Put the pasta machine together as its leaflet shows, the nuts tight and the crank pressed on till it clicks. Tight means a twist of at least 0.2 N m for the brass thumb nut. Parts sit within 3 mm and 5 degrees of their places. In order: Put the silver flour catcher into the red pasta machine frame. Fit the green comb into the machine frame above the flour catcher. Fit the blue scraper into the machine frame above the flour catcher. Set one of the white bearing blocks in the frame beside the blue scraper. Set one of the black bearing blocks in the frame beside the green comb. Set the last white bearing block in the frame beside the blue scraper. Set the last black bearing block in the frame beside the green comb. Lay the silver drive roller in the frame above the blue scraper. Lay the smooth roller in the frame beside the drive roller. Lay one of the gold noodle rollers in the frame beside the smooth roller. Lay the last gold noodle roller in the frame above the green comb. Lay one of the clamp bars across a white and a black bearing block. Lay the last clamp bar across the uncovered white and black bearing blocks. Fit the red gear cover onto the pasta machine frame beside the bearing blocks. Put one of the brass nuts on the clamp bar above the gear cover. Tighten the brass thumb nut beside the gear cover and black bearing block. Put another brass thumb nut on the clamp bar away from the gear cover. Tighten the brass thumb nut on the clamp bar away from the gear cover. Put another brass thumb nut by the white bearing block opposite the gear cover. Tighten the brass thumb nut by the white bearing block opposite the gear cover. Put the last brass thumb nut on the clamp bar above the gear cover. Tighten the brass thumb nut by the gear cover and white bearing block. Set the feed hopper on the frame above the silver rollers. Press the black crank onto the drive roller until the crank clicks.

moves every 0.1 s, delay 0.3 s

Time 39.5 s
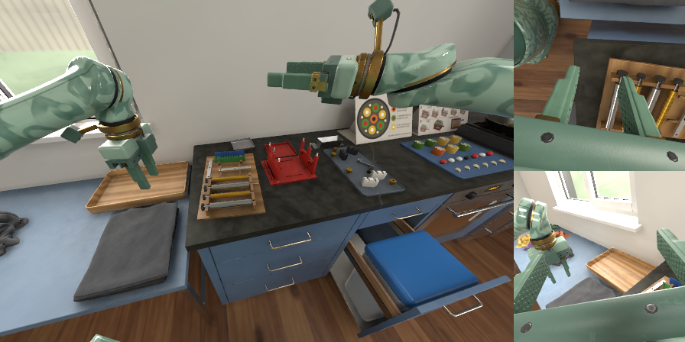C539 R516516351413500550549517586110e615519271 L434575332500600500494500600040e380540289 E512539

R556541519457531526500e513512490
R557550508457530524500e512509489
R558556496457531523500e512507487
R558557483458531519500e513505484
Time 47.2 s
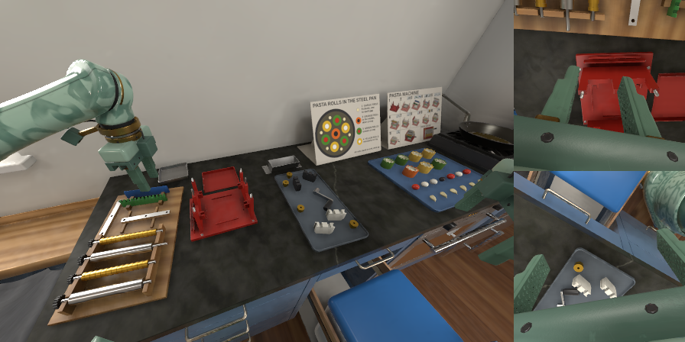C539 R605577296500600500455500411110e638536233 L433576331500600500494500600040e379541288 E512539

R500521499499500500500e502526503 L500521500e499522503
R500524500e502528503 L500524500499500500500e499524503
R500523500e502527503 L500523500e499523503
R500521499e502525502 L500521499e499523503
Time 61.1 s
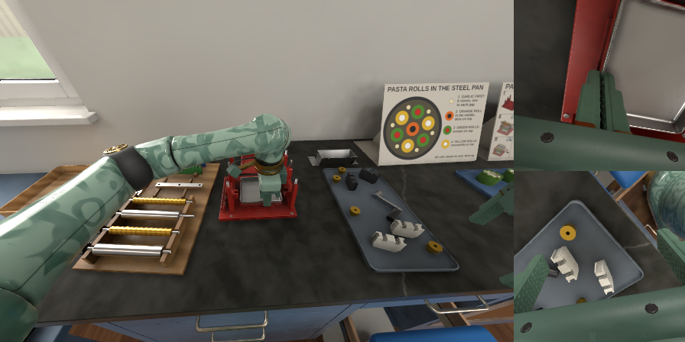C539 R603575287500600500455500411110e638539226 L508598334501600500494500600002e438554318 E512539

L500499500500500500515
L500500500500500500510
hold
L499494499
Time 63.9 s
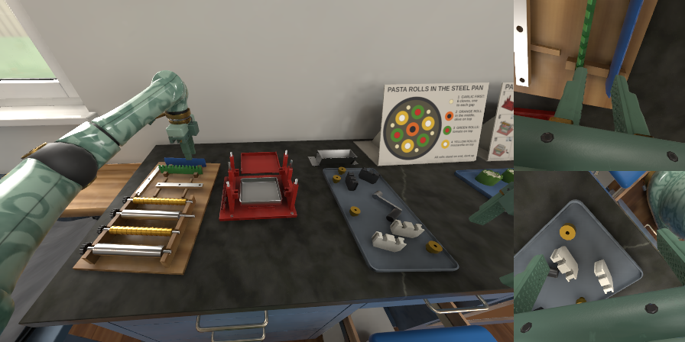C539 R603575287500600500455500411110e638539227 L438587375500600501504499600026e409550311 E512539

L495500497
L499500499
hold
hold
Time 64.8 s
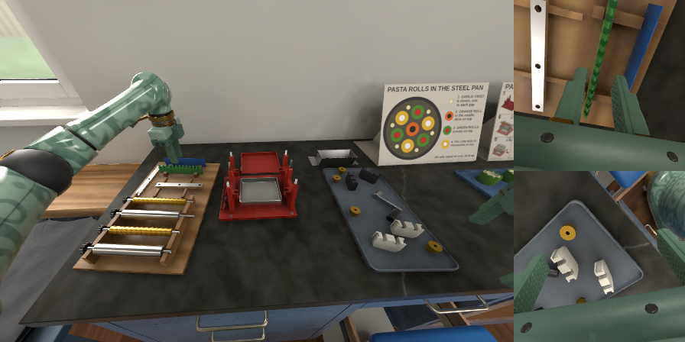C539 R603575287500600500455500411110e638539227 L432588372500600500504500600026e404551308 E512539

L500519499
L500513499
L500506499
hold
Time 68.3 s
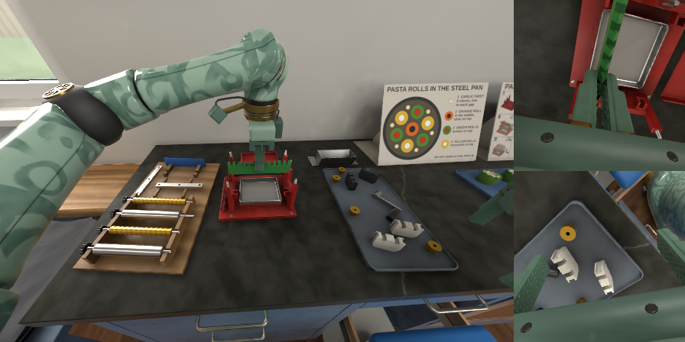C539 R603575287500600500455500411110e638539227 L503570335500600500494500600007e435531318 E512539

L500509500
L499503499
hold
hold
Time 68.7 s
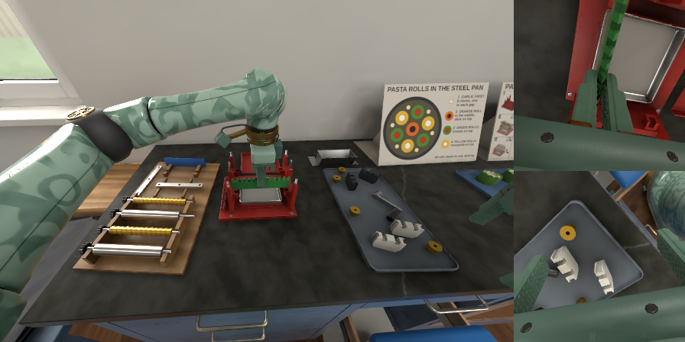C539 R603575287500600500455500411110e638539226 L504581335500600500494500600007e435537318 E512539

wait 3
L501500501499500500500
L502500502
L502502502498500499500
L501504501
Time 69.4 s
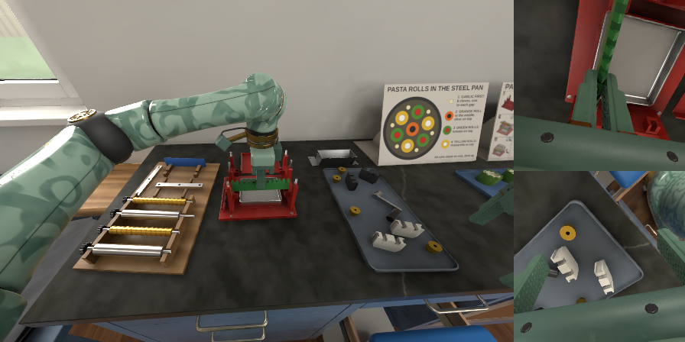C539 R603575287500600500455500411110e638539227 L504581335500600500494500600007e435537318 E512539

L500505500
L500505500
L500505499e500508500
L500505499
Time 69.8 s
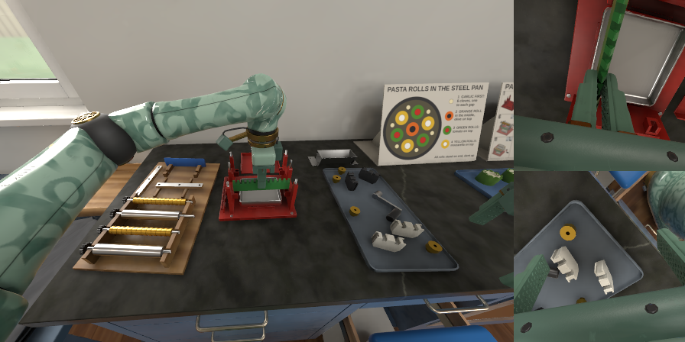C539 R603575287500600500455500411110e638539226 L504582336501600498494502600007e435539319 E512539

L500505499
L500506499
L500505499
L500505499
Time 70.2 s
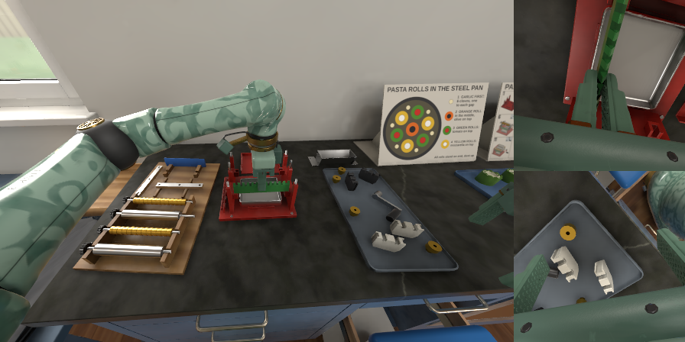C539 R603575287500600500455500411110e638539227 L504585336501600498494502600007e435542319 E512539

hold
hold
L500500500500500500500
hold
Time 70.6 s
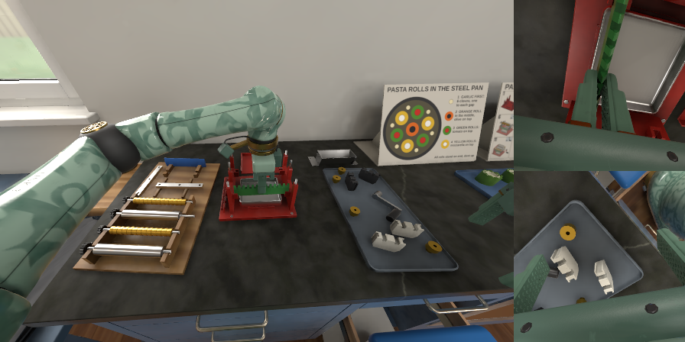C539 R603575287500600500455500411110e638539227 L504587336500600498494502600007e436543319 E512539

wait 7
R494503504501499502460 L500500500500500500515
R487506510502498504460 L500498500
R479511516503496507460 L500491499
R473514520504495509463 L498481500500500500504
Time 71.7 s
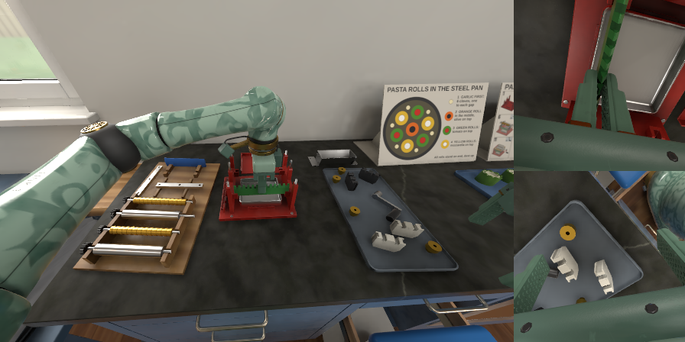C539 R602576288499600501456500410093e638539227 L504587336500600498494502600011e436543319 E512539

R468516523505494511500 L492470504
R466517525505494512500 L483464510500501500500
R469516523505495511500 L471466519
R474513520504496510500 L460473526500502500500
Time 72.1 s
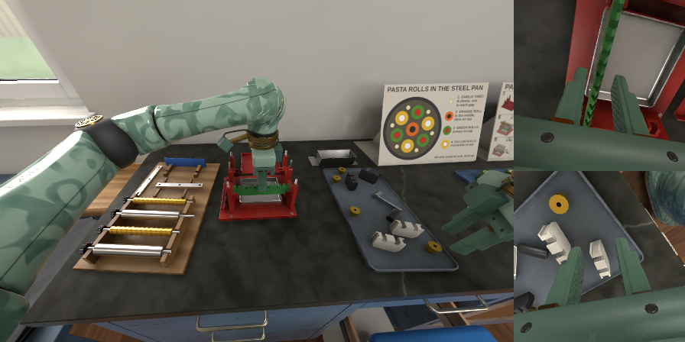C539 R590582297485599506463500407033e637542234 L502578338501600498494502600026e435537319 E512539

R480509514503496507500 L454481529
R487506509503497505500 L453488530500502501500e475501494
R493502504 L453497531501502501500e479509496
R498501501 L454507530501502500500
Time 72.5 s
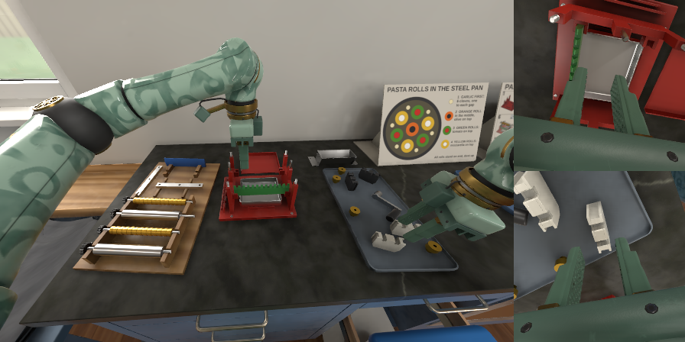C539 R580587305472596508469499405033e635547240 L486567348501600498497502600026e426531316 E512539

L454516530500502500500
L454520530
L455522530501502501500
L456522529
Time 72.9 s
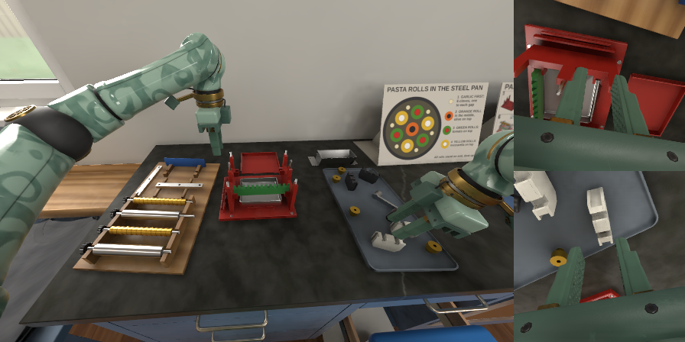C539 R579588305471595510469500405033e635548241 L469570359501600498500502600026e417536314 E512539

L455523529501502500500
L456522529
L460520527501501500500
L466517523502501501500
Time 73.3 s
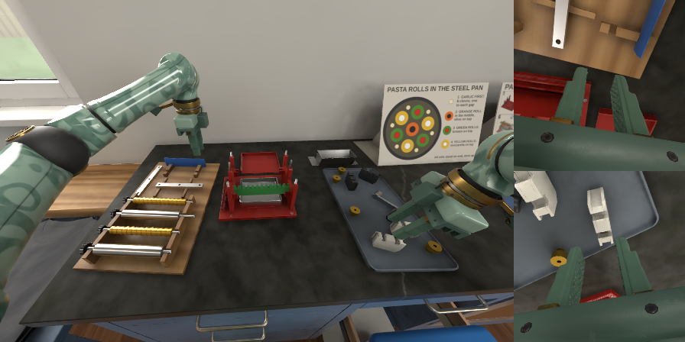C539 R579588305471595510469500405033e635548241 L449579372501600498502502600026e413543313 E512539

L475513517502501501500
L484508511501501501500
L493504506
hold
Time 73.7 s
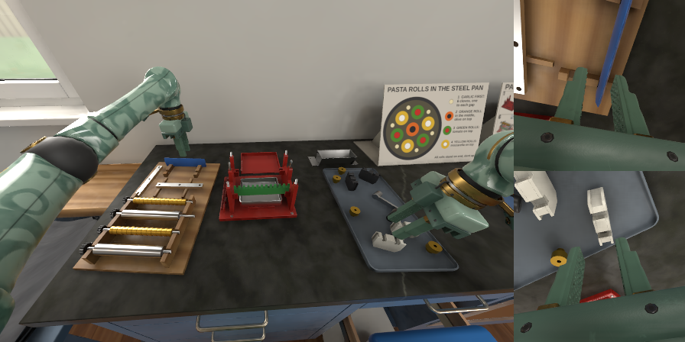C539 R579588305471595510469500405033e635548241 L434587381501600499504501600026e415547314 E512539

L500500500
hold
hold
hold
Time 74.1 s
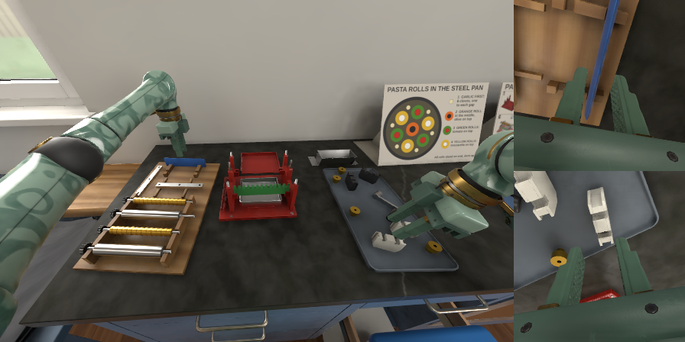C539 R579588305471595510469500405033e635548241 L432588383500600499504501600026e416547314 E512539

hold
hold
L501499500
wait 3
L500506499
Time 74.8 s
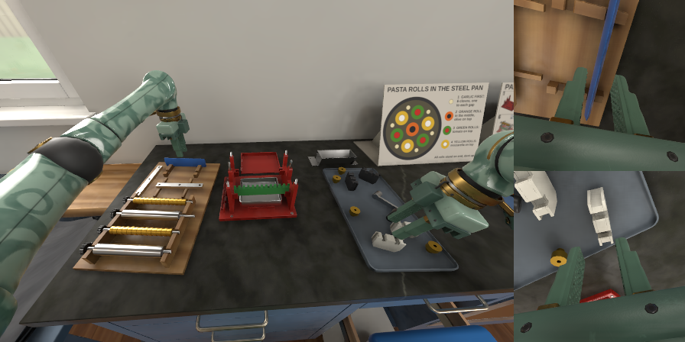C539 R579588305471595510469500405033e635548241 L433588383500600499504501600026e417547315 E512539

L500513499501500500500
L499518499
L499520499
L500517499
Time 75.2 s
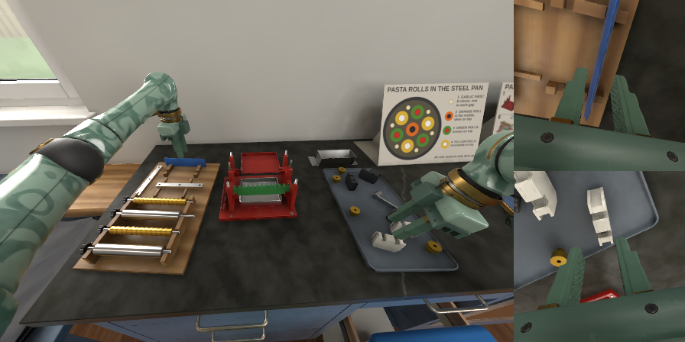C539 R579588305471595510469500405033e635548241 L433590383500600500504500600026e416549314 E512539

L500512499
L500505499
hold
L500500499
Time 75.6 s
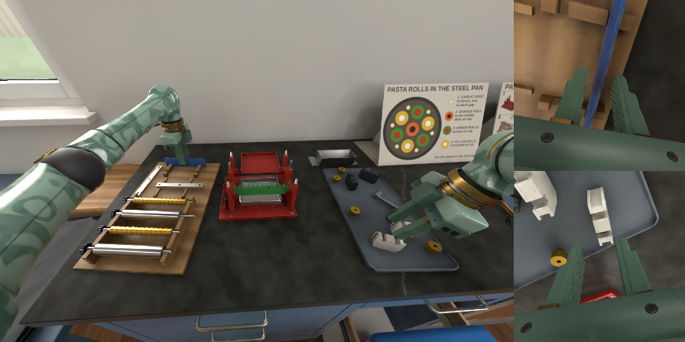C539 R579588305471595510469500405033e635548241 L433598383500600500504500600026e415553313 E512539

L500500499500500500474
hold
L500499500
hold
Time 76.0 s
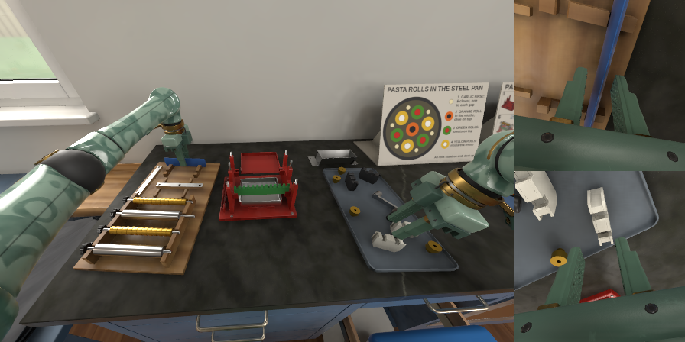C539 R579588305471595510469500405033e635548241 L433598382500600500504500600007e415553313 E512539

hold
hold
R500499499 L500490499
L502479498
L511470496
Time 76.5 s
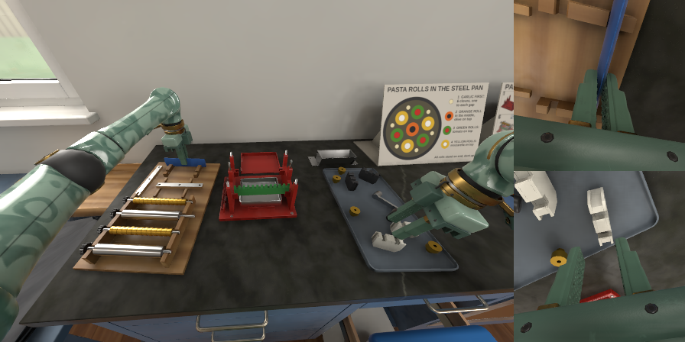C539 R579588305471595510469500405033e635548241 L433598383500600500504500600007e415553313 E512539

L522466492500499500500
L534466488
L542470485500498500500
L546472483
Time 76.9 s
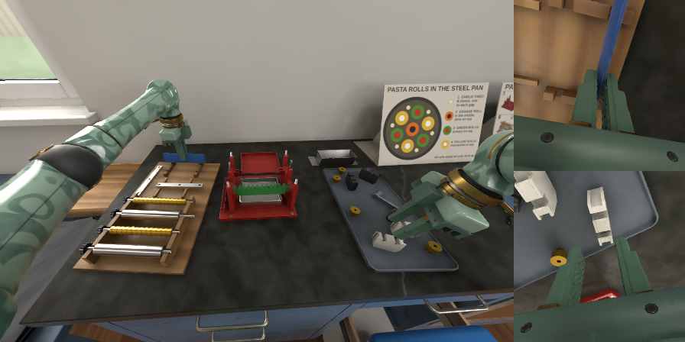C539 R579588305471595510469500405033e635548241 L436589382500600500504500600007e415548314 E512539

L546472483499498500500
L547472483
L548473483499498499500
L549477482500498499500
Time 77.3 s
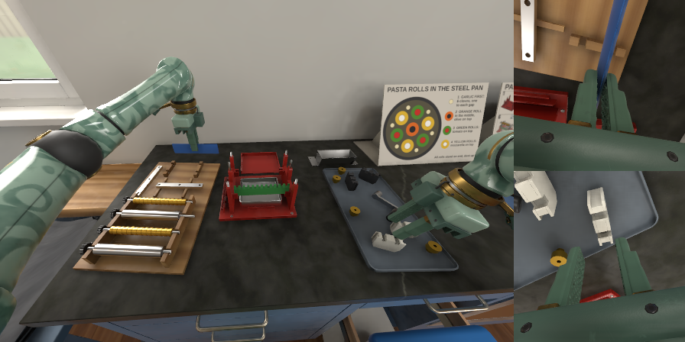C539 R579588305471595510469500405033e635548241 L453577376500600501502499600007e420541316 E512539

L549481482500498500500
L551486482500498500500
L552490482500498500500
L551495482500498500500
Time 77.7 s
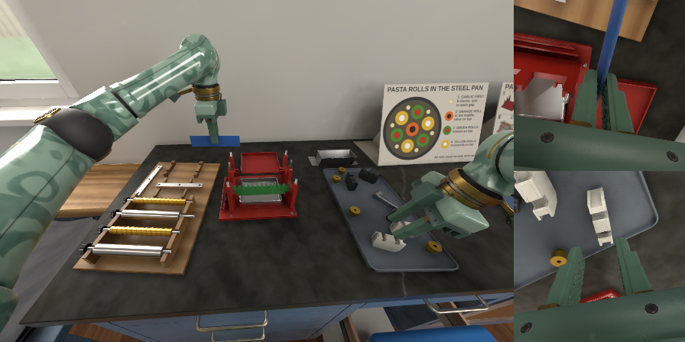C539 R579588305471595510469500405033e635548241 L474567369500600500499500600007e430533317 E512539

L547500483500498499500
L534513488
L519526493e510520503
L507534497
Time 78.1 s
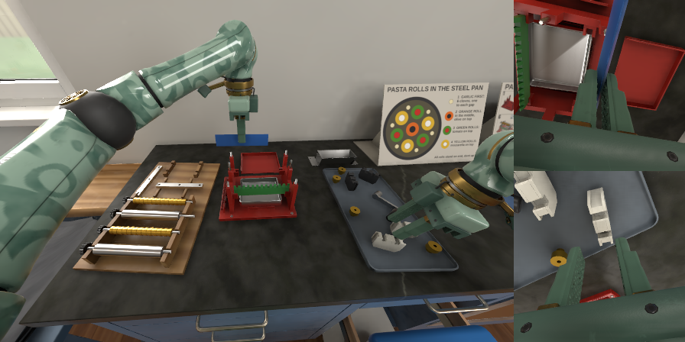C539 R579588305471595510469500405033e635548241 L495563362499600500496500600007e444529318 E512539

L501534499
L499528499
L500519499500500500500
L500509499
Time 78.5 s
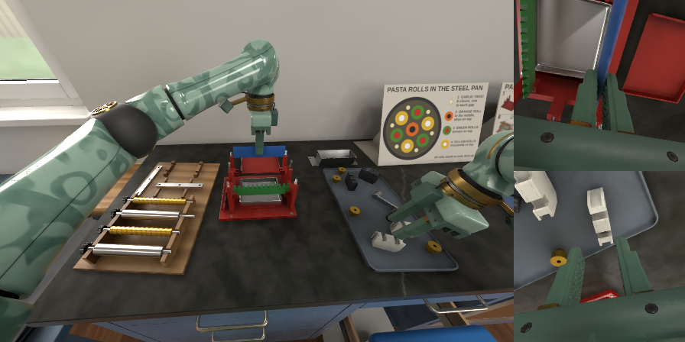C539 R579588305471595510469500405033e635548241 L503576359500600500495500600007e445538319 E512539

hold
hold
hold
hold
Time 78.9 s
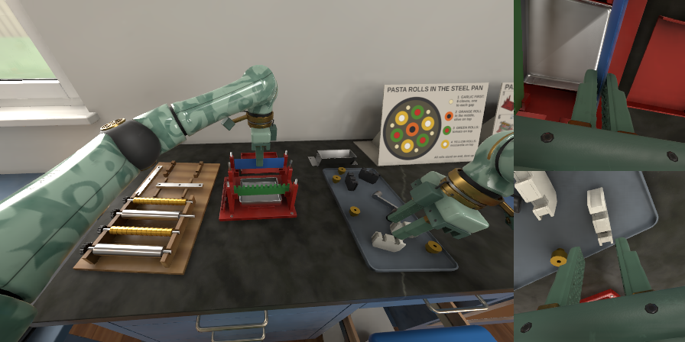C539 R579588305471595510469500405033e635548241 L503582359500600500495500600007e445541319 E512539

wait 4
R500499499
hold
hold
R499499499
hold
L500500500
L500500500498499500500
L500501500496499500500
L500502500
L500504499498500500500
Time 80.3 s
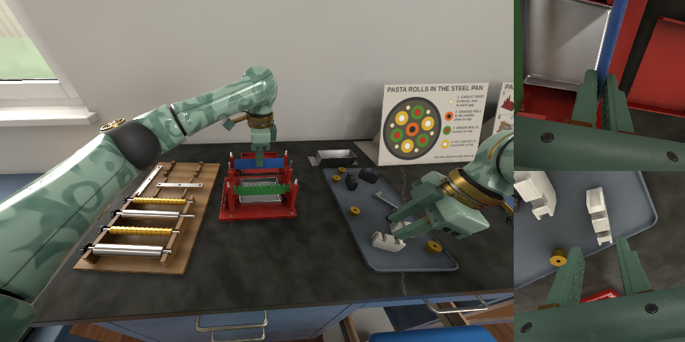C539 R579588305471595510469500405033e635548241 L503582359500600500495500600007e445541319 E512539

L500505499
L500506500499500500500
L500506500
L499505499
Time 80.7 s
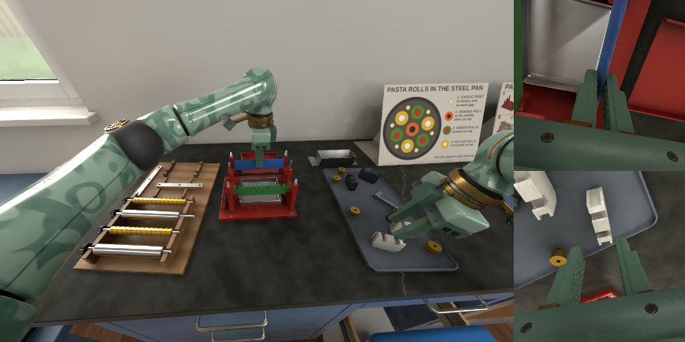C539 R579588305471595510469500405033e635548241 L503584359500600495494505600007e447542319 E512539

L499505498
L500505499
L500505499
hold
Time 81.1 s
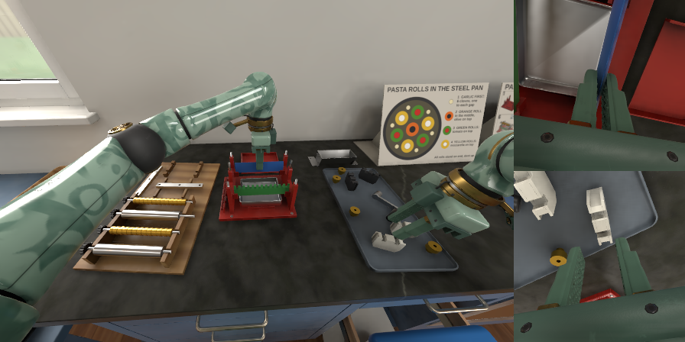C539 R579588305471595510469500405033e635548241 L503586360500600495494505600007e446544319 E512539

hold
hold
E488497
E462492
E433486
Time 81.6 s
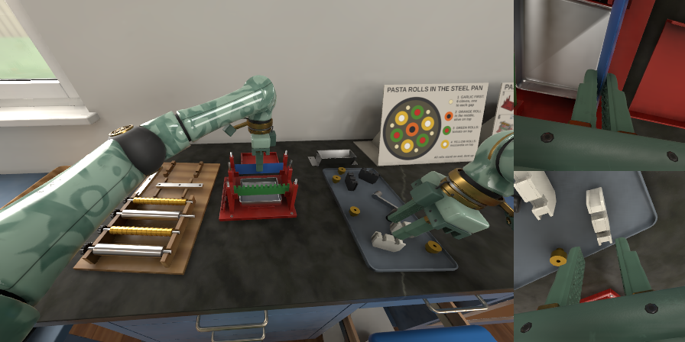C539 R579588305471595510469500405033e635548241 L503587360500600495494505600007e446544319 E512539

E414483
E418483
E442488
hold
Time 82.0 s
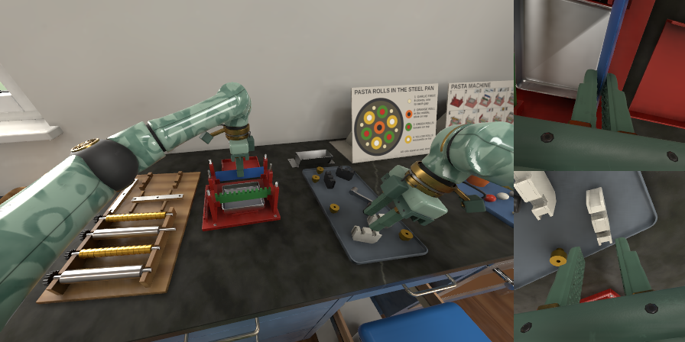C537 R561589320469595503490500401033e630549268 L475588357501600496473505596007e429545305 E499537

hold
hold
hold
hold
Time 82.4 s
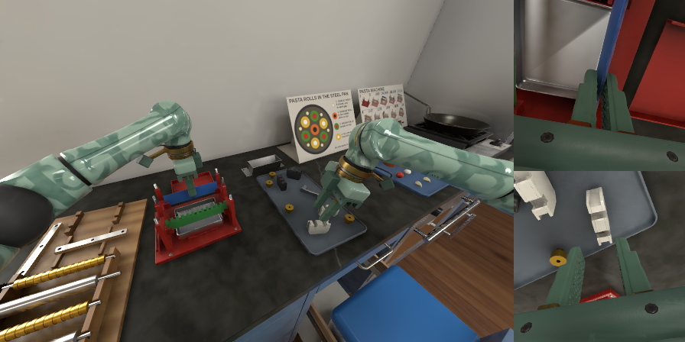C535 R542590329469595497510500400033e619549293 L451589348502600496454505589007e415546288 E488534

hold
L500499500500500500500
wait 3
R500500500 L500499499500500500515
R501501500
L500494499
L500487498
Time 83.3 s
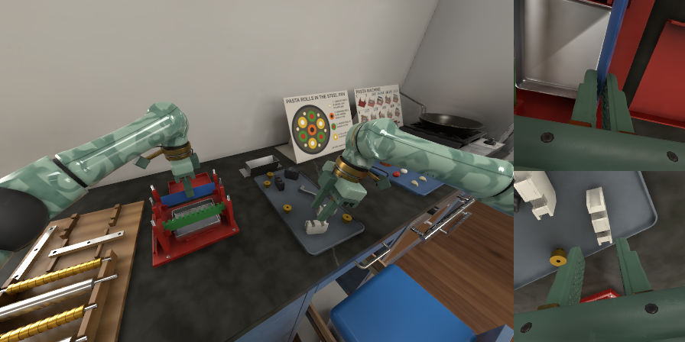C535 R542589329469595497510500401033e619549293 L450589348502600496454505589007e416546288 E488534

L500479499
L500476499
L500480499
L500487499499500500500
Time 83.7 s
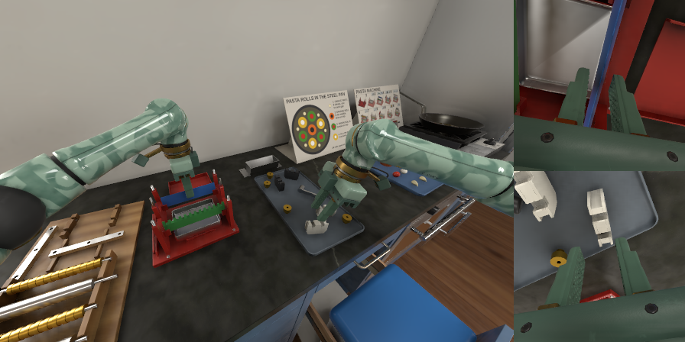C535 R542590330469595497510500401033e619550293 L450585348502600496454505589022e416543288 E488534

hold
L500498500
hold
hold
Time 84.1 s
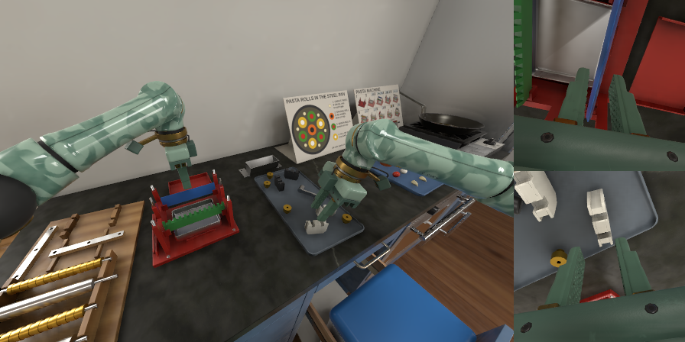C534 R542590330469595497510500401033e619550293 L450578348502600495454505589022e417539288 E488534

R502505497
R504512496499501500500
R504518496
R503520497500500500500
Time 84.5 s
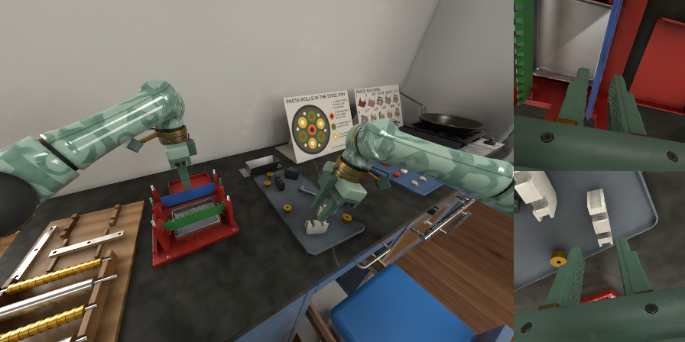C535 R543591329469595497510500401033e620550292 L450578348502600495454506589022e417539288 E488534

R501517498
R500512500
R500506500
R500502499
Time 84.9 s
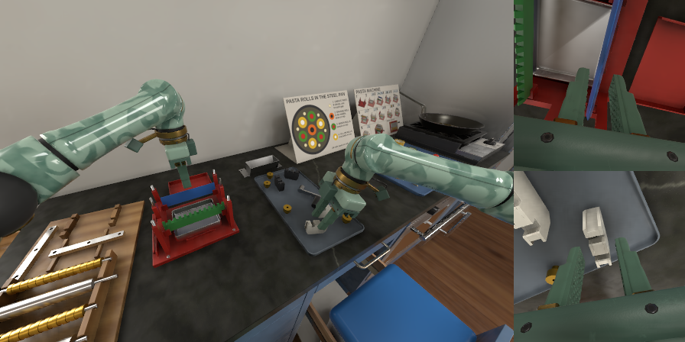C535 R544598328469595497510499400033e621553291 L450578348502600495454506589022e417539288 E488534

R500500499
R500500499500500500467
hold
R500499500
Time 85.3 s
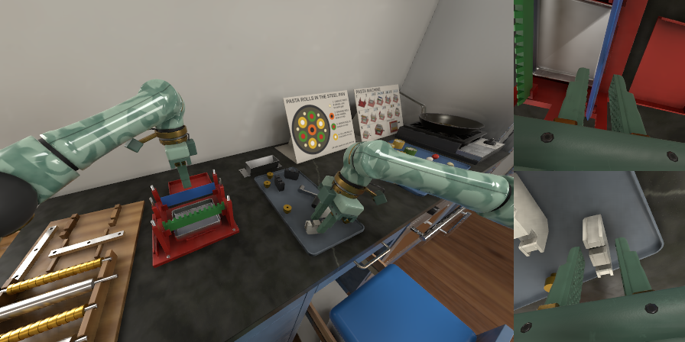C534 R544600328469595497510500400033e621553290 L450578348502600495454506589022e417539288 E488534

hold
hold
hold
R500490499 L496495494
R498480500500501500500 L491491488
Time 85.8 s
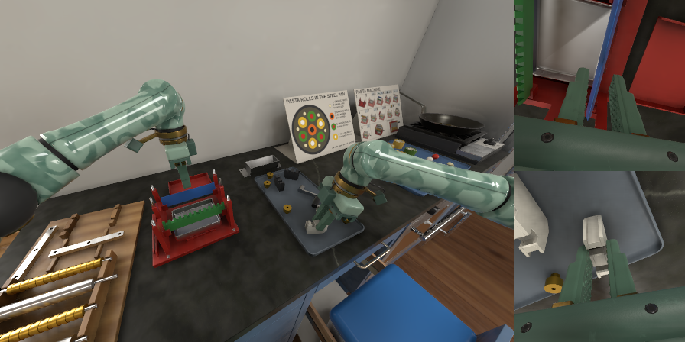C535 R544600328469595497510500400016e621553290 L450578348502600495454506589022e417539288 E488534

R492470502500504499500 L485486481501500500500
R483466504500508499500 L481483476
R472470509500512499500 L477481472
R464478512500516500500 L475482469500500500500
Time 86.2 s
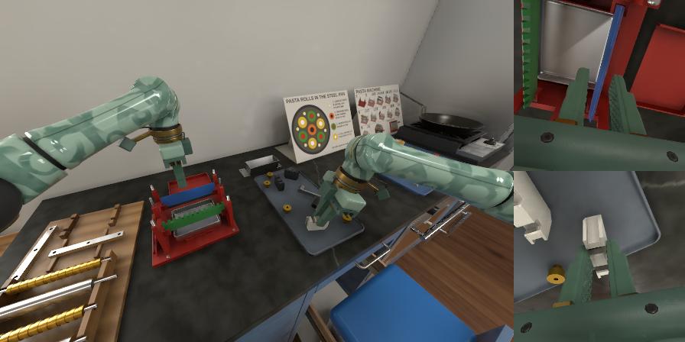C534 R543593329470595497507500400016e620551292 L447575344502600496454505589022e410537286 E488534

R461482514500518500500 L476487470
R461482513500519500500 L479491474
R461482514501519500500 L485494480
R461482514501518500500 L490496487
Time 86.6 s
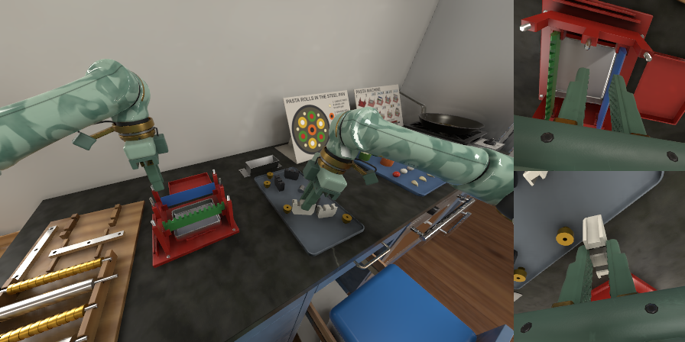C534 R529583334471596503486499401016e609546303 L438568332502600497454504589022e397532277 E488534

R461482514501518500500 L495498493
R461482513500519501500
R461482513500519501500 L500500499500500501500
R461481514501518500500
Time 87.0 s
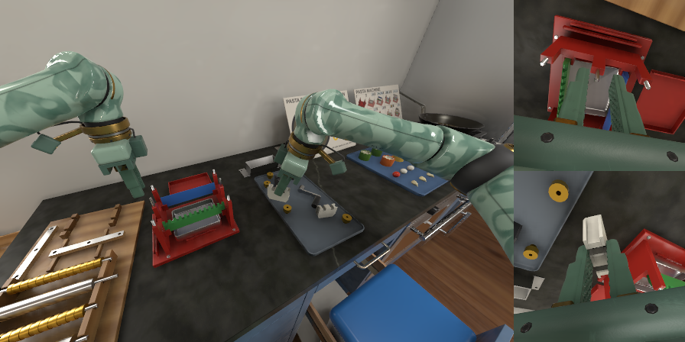C534 R513576340474596511460500408016e594539312 L433566326502600496454504589022e391531272 E488534

R462482514501518500500
R461482513501519500500
R462482513501519501500
R462482513501518501500
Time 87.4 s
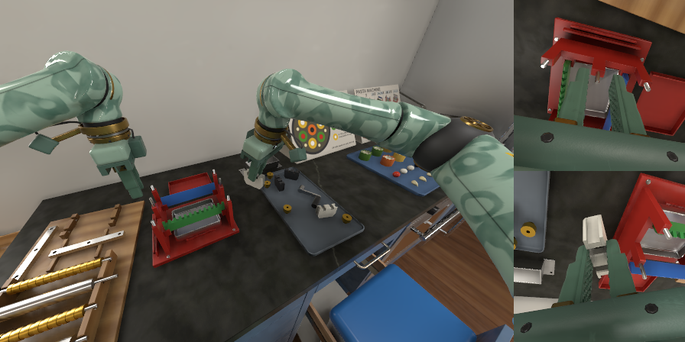C535 R496568346479596518437500423016e576530316 L433566326502600496454504589022e391531272 E488534

R463485513502518501500
R464489513502517501500
R472503510502513502500
R482516506502508502500
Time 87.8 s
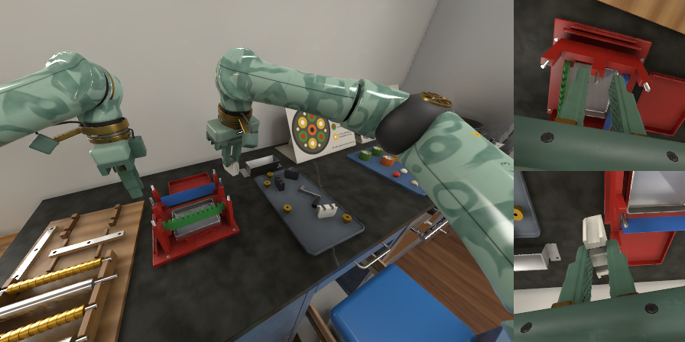C535 R480562351484596524418501443016e556522316 L433566326501600496454504589022e391531272 E488534

R493521504501504501500
R498517501
R500509500
hold
